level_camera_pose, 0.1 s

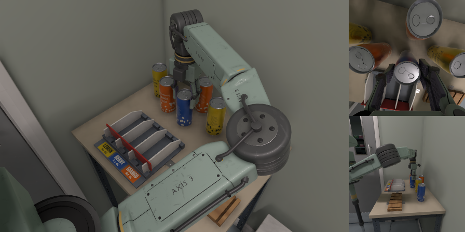R 28 526 589, 0 100 1, 85 0 -53, 57. Base. Camera 645, -1 72 69, 100 1 0
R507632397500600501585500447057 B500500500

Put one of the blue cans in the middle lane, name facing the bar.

R507631397500600501585500447050
